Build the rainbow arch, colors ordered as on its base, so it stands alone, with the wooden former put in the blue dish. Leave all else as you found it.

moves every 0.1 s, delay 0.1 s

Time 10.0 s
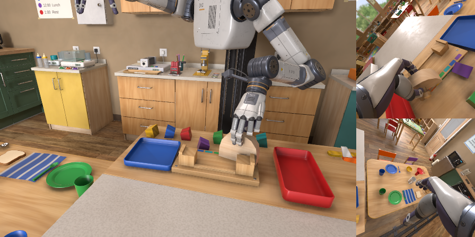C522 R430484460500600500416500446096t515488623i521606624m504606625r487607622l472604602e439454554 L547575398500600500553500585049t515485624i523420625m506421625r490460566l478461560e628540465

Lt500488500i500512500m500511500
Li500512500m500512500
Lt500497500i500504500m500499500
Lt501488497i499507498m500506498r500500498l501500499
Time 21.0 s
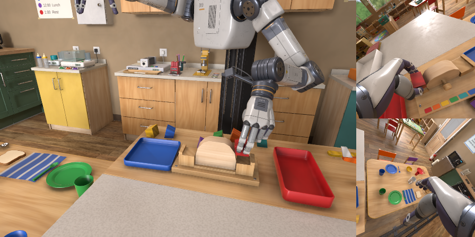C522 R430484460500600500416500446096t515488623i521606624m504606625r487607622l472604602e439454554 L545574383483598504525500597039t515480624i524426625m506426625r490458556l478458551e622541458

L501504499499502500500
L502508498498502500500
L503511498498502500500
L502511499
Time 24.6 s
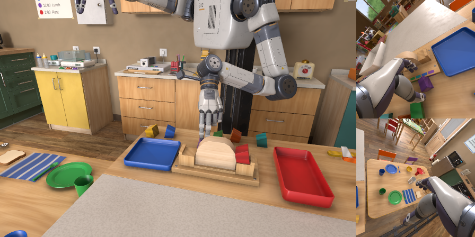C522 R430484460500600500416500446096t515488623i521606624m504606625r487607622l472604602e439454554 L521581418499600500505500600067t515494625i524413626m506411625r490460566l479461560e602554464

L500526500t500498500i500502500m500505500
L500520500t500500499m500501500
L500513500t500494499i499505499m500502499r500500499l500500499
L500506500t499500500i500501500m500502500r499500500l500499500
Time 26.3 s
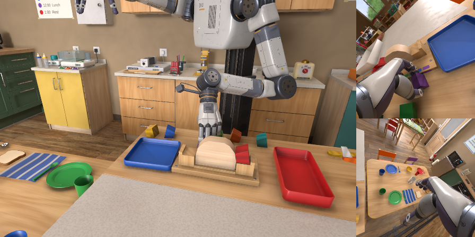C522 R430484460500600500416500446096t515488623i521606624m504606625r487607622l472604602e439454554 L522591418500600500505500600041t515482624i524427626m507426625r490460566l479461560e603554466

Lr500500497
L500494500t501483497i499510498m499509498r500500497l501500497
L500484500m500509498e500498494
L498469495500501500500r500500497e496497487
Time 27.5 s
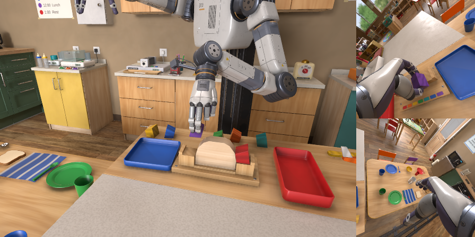C522 R430484460500600500416500446096t515488623i521606624m504606625r487607622l472604602e439454554 L512567397500600500523500597039t515481624i524427625m506427625r490459557l479460552e591548445

L496515491r500499499l500499499
L499510497499501501500
hold
hold
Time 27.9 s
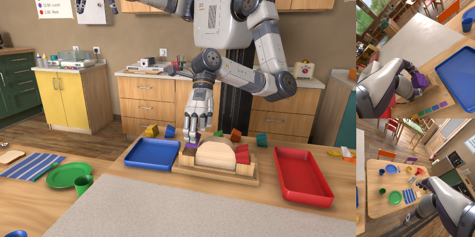C522 R430484460500600500416500446096t515488623i521606624m504606625r487607622l472604602e439454554 L510572393500600500526500597039t515481624i524427625m506427625r490458556l478459551e592548445

hold
L499504500500500499500
L498508499
L497511500500501498500
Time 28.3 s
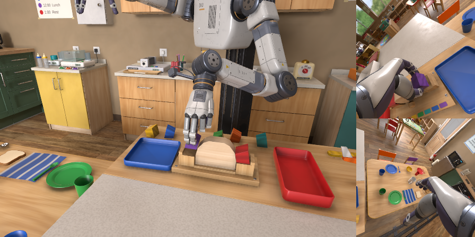C522 R430484460500600500416500446096t515488623i521606624m504606625r487607622l472604602e439454554 L510572393500600499526501597039t515481624i524427625m506427625r490458556l478459551e592548445

L497511500
L498510500
L498508500
L499505501
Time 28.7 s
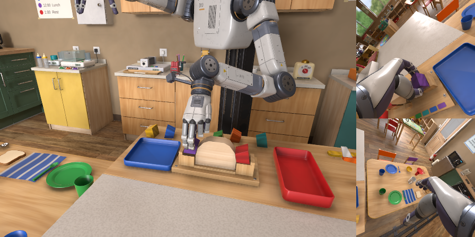C522 R430484460500600500416500446096t515488623i521606624m504606625r487607622l472604602e439454554 L509576392502600499527500596039t515481624i524427625m506427625r490458556l478459551e591549446

hold
hold
Lt501486498i500507499m500506498r500499500l500499500
L500500500t500495500i500502500m500502500l500499500
L500499500t500501500i500499500m500499500r500501500l500501500
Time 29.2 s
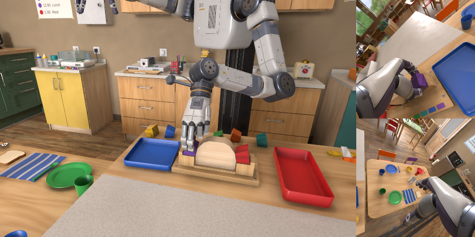C522 R430484460500600500416500446096t515488623i521606624m504606625r487607622l472604602e439454554 L509578393502600499526500596040t515482624i524427625m506427625r490457556l478458551e591549447

L500497500t500503500i500497500m500497500r500501500l500501500
L500490500t500505500i500495500m500495500
L499482501t500516500i500483500m500483500r500500503l500500503
L496475508499499499500t500514500r500501504l501501503
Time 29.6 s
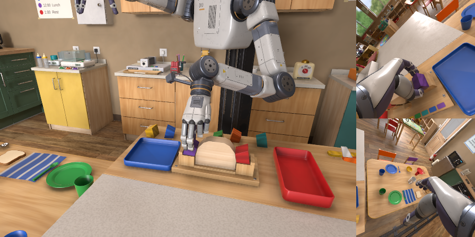C522 R430484460500600500416500446096t515488623i521606624m504606625r487607622l472604602e439454554 L509574393502600499527500596053t515488625i524420626m507420626r490458557l478459552e590549446

L492473519499498498500r500501508l501502506
L485483536499496497500l501501505e480505503
L480496550499495496500
L477507558500495495500r500500502l500500502
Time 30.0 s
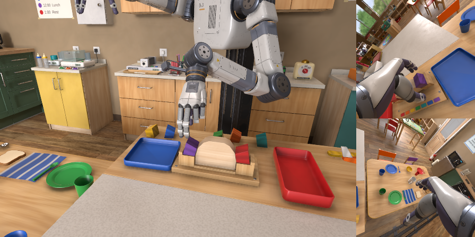C522 R430484460500600500416500446096t515488623i521606624m504606625r487607622l472604602e439454554 L505568404505600498522501597075t515498624i524409626m506409625r490460564l479461558e584550447

L476510559500494494500l500500502
L476511558499494494500t500499500r500500501
L476511559499494494500
L477512557499495495500
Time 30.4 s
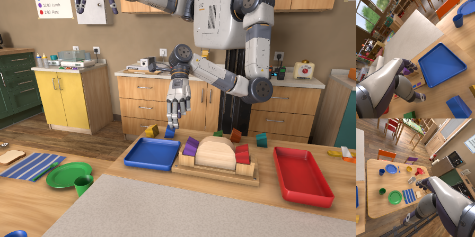C522 R430484460500600500416500446096t515488623i521606624m504606625r487607622l472604602e439454554 L496572426512599497515501599074t515498624i524409626m506409625r490460566l478461560e571555457

L479513554500495495500e469508536
L484515543500496496500e477507534
L489517531500497497500
L494515517
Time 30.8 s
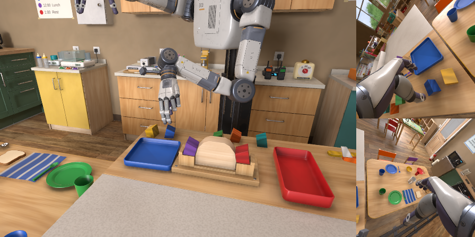C522 R430484460500600500416500446096t515488623i521606624m504606625r487607622l472604602e439454554 L490576442517598498510501600074t515498624i524409626m506409625r490460566l478461560e563557467

L498511507
L500506501501500500500
hold
L500500500
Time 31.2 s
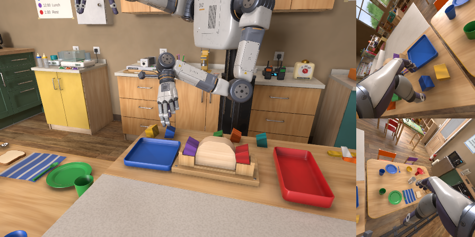C522 R430484459500600500416500446096t515488623i521606624m504606625r487607622l472604602e439454554 L490580445518598498509500600074t515498624i524409626m506409625r490460566l478461560e562558471

hold
hold
L501510500t500495500i500505500m500505500
L502521499
L504528499m500505500
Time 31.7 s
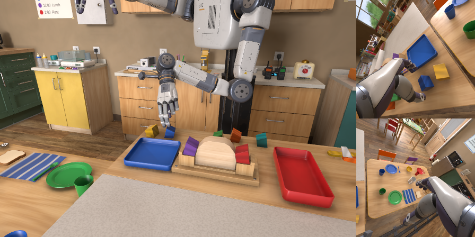C522 R430484460500600500416500446096t515488623i521606624m504606625r487607622l472604602e439454554 L490583445518598498509500600067t515494624i524412626m506412625r490460566l478461560e563559471

L504525499t500496500i500505500m500505500
L502519500t500496500
L501513500t500499500i499500500m500501500
L500507500t500494500i500502500m500503500r500500499l500500499
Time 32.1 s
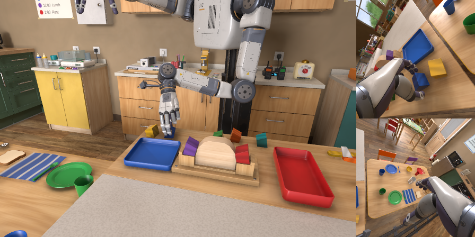C522 R430484460500600500416500446096t515488623i521606624m504606625r487607622l472604602e439454554 L491591445518598498509500600059t515491624i524417626m506416625r490460566l478461560e566559473

Lt500498500i500501500m500501500r500500501l501500500
Lt500494500i500504500m500503500r500500499l501500499
Lt500501500i500501500m500500499r500500501l501500500
Lm500499500
Lt500490500i500511500m500511500
Li500512500
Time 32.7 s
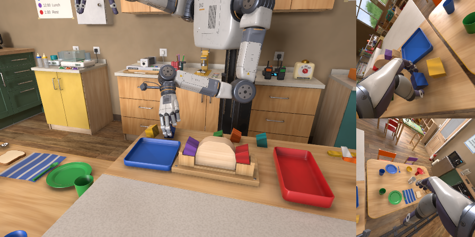C522 R430484460500600500416500446096t515488623i521606624m504606625r487607622l472604602e439454554 L491592445518598498509500600055t515488624i524419626m506418625r490460566l479461559e566559473

Lt500489500i500512500m500512500
Lt500500499i500501500m500502500
Lt501492499i499503499m500502499r500500499l500500499
Lt502485497i499505498m500504498r500500497l500500497
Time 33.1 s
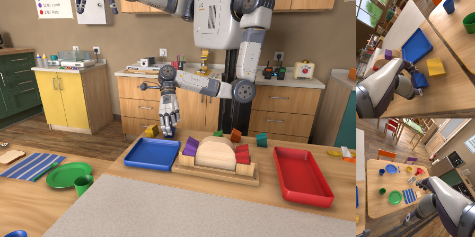C522 R430484460500600500416500446096t515488623i521606624m504606625r487607622l472604602e439454554 L491592445518598498509500600041t515483625i524427626m507427626r490460566l479461559e566559473

Lt502481496i499508498m500507497
Lr500500497
L500495500t501482496i499510498m499509497r500500497l501500498
L500486500l501499498
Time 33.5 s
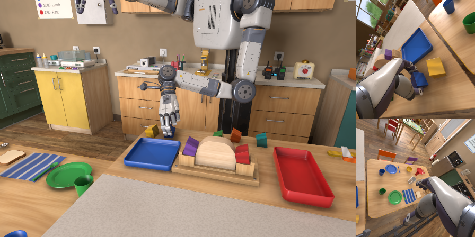C522 R430484460500600500416500446096t515488623i521606624m504606625r487607622l472604602e439454554 L491592445518598498509500600039t515480624i524427625m507426625r490460563l479461556e566559473

L502475495500500501500r500500497l501499498
L506467487500501503500m500509498r500500497l500500498e503497486
L512465475501502506500e512496479
L517466465502503508500r499499497l500500498
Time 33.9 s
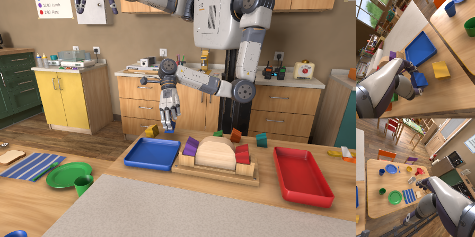C522 R430484460500600500416500446096t515488623i521606624m504606625r487607622l472604602e439454554 L492582442516599498510500600039t515480624i523427625m506427625r491460559l479460554e567558468

L521470457502504510500
L522473454502505511500
L522476452502505511500r500499499l500499499
L523478452502504511500e533491478
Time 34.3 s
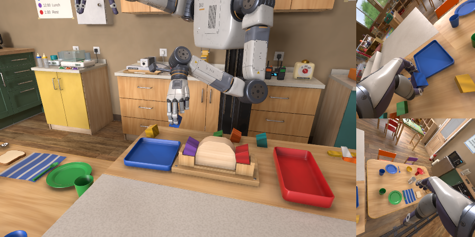C522 R430484460500600500416500446096t515488623i521606624m504606625r487607622l472604602e439454554 L499571427503600501515499599039t515480624i523427625m506427625r490459557l479460552e578557460

L523480450501504512500
L524483449501505512500r500499499l500499499
L523487450502505512500
L523492452502504512500
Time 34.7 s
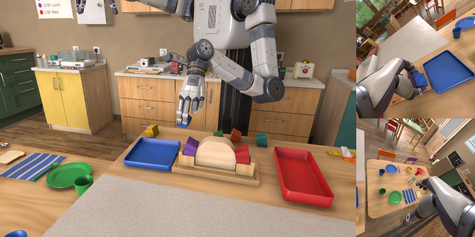C522 R430484460500600500416500446096t515488623i521606624m504606625r487607622l472604602e439454554 L507564408488599503521499598039t515480624i523427625m506427625r490458556l478459551e590553453

L520498459501503510500
L515504469501503508500
L509507480500502505500
L505508490
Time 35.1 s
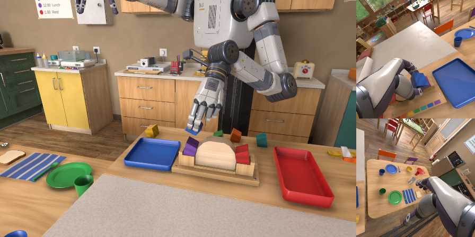C522 R430484460500600500416500446096t515488623i521606624m504606625r487607622l472604602e439454554 L513563394477597506526500597039t515480624i523427625m506427625r490458556l478458551e597550452

L501506497
hold
hold
hold
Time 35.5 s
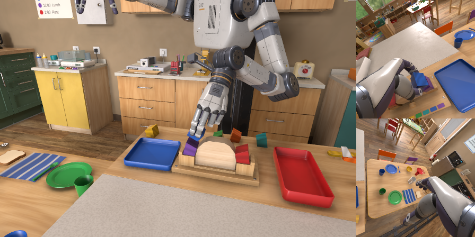C522 R430484460500600500416500446096t515488623i521606624m504606625r487607622l472604602e439454554 L513565392475597506526500596039t515480624i523427625m506427625r490458556l478458551e598550453

L500504500
L499507500499500499500t500483496r499499500
L499511500
L499511500
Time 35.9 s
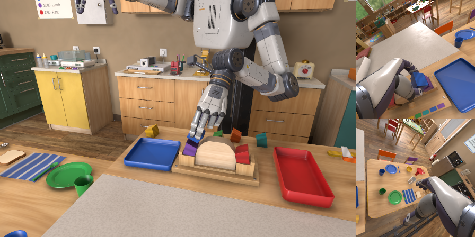C522 R430484460500600500416500446096t515488623i521606624m504606625r487607622l472604602e439454554 L513568392476597505526501596039t514481624i523427625m506427625r490457556l478458551e598551453

L500511500500500499500
L500509500
hold
hold
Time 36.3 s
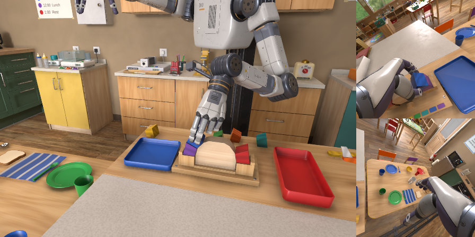C522 R430484460500600500416500446096t515488623i521606624m504606625r487607622l472604602e439454554 L513571392477597505526501596039t514481624i523427625m506427625r489457556l478458551e599551455

hold
Lt501487498i500507499m500507498
L500499500t500495500i500502500m500502500
L500498500t500501500i500499500m500499500
L501497500t500503500i500497500m500497500
L501491500t500505500i500495500m500495500
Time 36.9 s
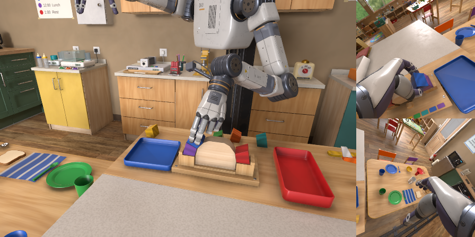C522 R430484460500600500416500446096t515488623i521606624m504606625r487607622l472604602e439454554 L513571392477597505526501596043t514483624i524425625m507425626r489457556l478458551e599551454

L503483500500501500500t501517500i500483500m500483500r500502503l500502504
L505475502500505499500t501514500r501503504l500501503
L508473504499511498500r501502505l501502506e515487484
L511480509499520497500r500500502
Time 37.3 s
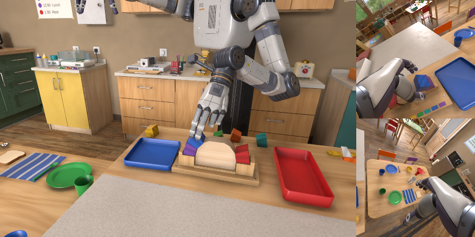C522 R430484460500600500416500446096t515488623i521606624m504606625r487607622l472604602e439454554 L515563393478597506532501595073t515497624i524409626m507409626r490460560l478460554e601549451

L514489513498529497500r500499504l500500503
L516497516498534496500r500499504l500500502
L516499517498535497500l500500502
L515501517498535497500r500500502l501501502
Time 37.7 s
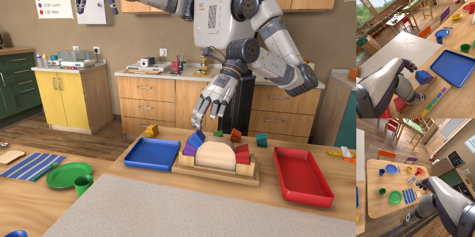C522 R430484460500600500416500446096t515488623i521606624m504606625r487607622l472604602e439454554 L521560398486598511566501575075t515498624i524409625m507408626r490459564l478460558e614540446

L515502517497535497500r500501501
L515502517497535497500
L515502517496535498500r500501501
L515503518496535499500e516483495
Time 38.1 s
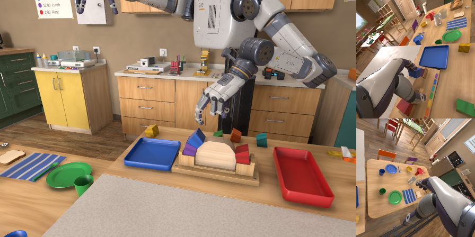C522 R430484460500600500416500446096t515488623i521606624m504606625r487607622l472604602e439454554 L527561405495599511593500538075t515498624i524409625m507408626r490460566l479461559e624531443

L515504518496535499500e512485496
L515505518496535499500e509487495
L515504517496535499500
L515505517496535500500
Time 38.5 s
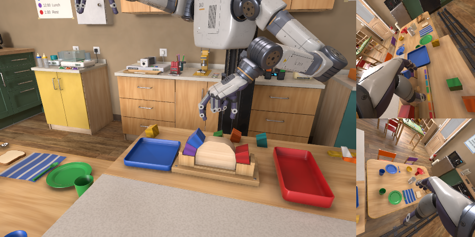C522 R430484460500600500416500446096t515488623i521606624m504606625r487607622l472604602e439454554 L533562411500600506600501494075t515498624i524409625m507408626r490460566l479461559e628526441

L516506518496536501500
L516507518496536501500
L517507518496535502500
L516507518496535502500
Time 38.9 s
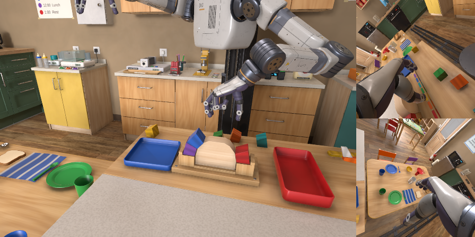C522 R430484460500600500416500446096t515488623i521606624m504606625r487607622l472604602e439454554 L539565418500600500586500450075t515498624i524409625m507408626r490460566l479461559e630522439

L516508518497535503500
L516509517497535503500
L517510517497535503500
L517510517497535503500
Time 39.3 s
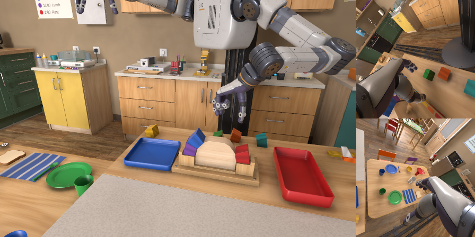C522 R430484460500600500416500446096t515488623i521606624m504606625r487607622l472604602e439454554 L544567423496600497560500420075t515498624i524409625m507408626r490460566l479461559e630520438

L517510518498535503500
L517511517499535504500
L516512517499535504500
L515513516500534504500
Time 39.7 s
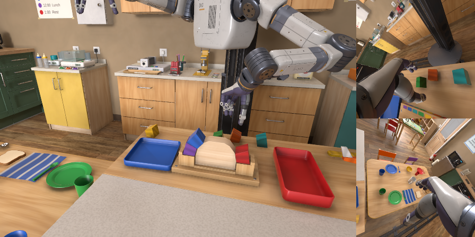C522 R430484460500600500416500446096t515488623i521606624m504606625r487607622l472604602e439454554 L551572430489599498514500401075t515498624i524409625m507408626r490460566l479461559e630516435

L514514515500532504500
L512515512501527503500
L509515510501521502500
L505512506500513501500
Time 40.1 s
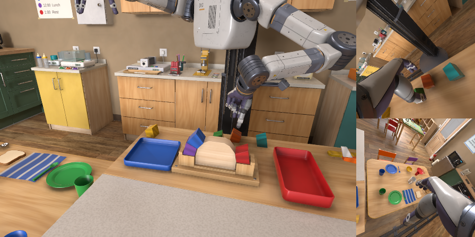C522 R430484460500600500416500446096t515488623i521606624m504606625r487607622l472604602e439454554 L555577436485599504477500403075t515498624i524409625m507408626r490460566l479461559e629515433

L502509503
hold
L500502500500500500500
hold
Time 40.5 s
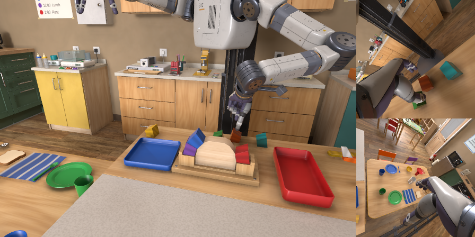C522 R430484460500600500416500446096t515488623i521606624m504606625r487607622l472604602e439454554 L556580436485599504472499404075t515498624i524409625m507408626r490460566l479461559e628516433

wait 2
L498510500t500494500i500505500m500505500
L497520499
L496528499i500505500m500505500
L497526499t500495500i500505500m500505500
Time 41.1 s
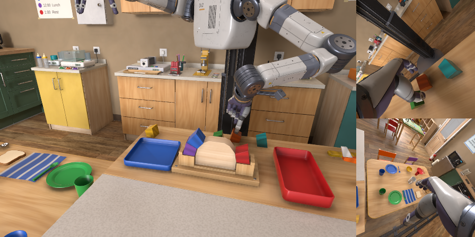C522 R430484460500600500416500446096t515488623i521606624m504606625r487607622l472604602e439454554 L555584436485599504472499404066t515493624i524413625m507412626r490460566l479461559e627517433

L498520500t500499500i500501500m500501500
L499513501t500494500i500503500m500503499r500500499l500500499
L499507501t500498500m500503500r499500500l500499500
Lt500494500i500503500m500504499r500500499
